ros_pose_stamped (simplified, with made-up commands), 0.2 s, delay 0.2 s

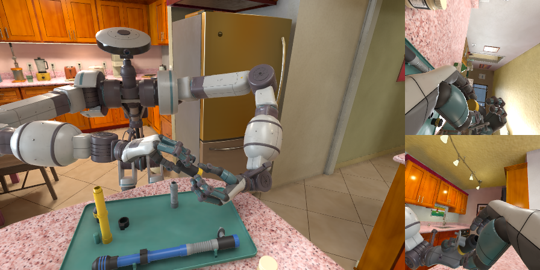R 629 208 258, 16 82 -55, 58 37 73, 61, tips 22 15 153, 29 96 154, 6 97 155. L 646 265 222, -17 -83 54, -82 42 38, 26, tips 22 -32 153, 30 -77 154, 6 -80 154. Camera 1204 165 585, -91 17 -38, 17 98 2
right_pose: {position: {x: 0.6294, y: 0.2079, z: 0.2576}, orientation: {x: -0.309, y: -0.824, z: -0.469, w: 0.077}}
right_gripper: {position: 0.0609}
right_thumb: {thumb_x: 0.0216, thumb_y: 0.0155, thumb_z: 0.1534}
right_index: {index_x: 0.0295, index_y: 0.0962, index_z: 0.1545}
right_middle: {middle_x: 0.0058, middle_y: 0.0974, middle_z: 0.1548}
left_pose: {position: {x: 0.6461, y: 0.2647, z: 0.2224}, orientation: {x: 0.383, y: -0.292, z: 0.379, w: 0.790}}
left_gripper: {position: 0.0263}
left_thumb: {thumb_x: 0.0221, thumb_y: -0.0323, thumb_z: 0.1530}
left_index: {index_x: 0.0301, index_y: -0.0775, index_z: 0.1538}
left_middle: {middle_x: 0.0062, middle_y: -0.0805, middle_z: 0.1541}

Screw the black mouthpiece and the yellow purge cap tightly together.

right_pose: {position: {x: 0.6305, y: 0.2109, z: 0.2562}, orientation: {x: -0.310, y: -0.823, z: -0.470, w: 0.077}}
right_gripper: {position: 0.0470}
right_thumb: {thumb_x: 0.0217, thumb_y: 0.0218, thumb_z: 0.1534}
right_index: {index_x: 0.0294, index_y: 0.0881, index_z: 0.1545}
right_middle: {middle_x: 0.0058, middle_y: 0.0875, middle_z: 0.1548}
left_pose: {position: {x: 0.6463, y: 0.2648, z: 0.2226}, orientation: {x: 0.383, y: -0.292, z: 0.379, w: 0.790}}
left_gripper: {position: 0.0111}
left_thumb: {thumb_x: 0.0271, thumb_y: -0.0654, thumb_z: 0.1419}
left_index: {index_x: 0.0295, index_y: -0.0580, index_z: 0.1463}
left_middle: {middle_x: 0.0069, middle_y: -0.0697, middle_z: 0.1500}
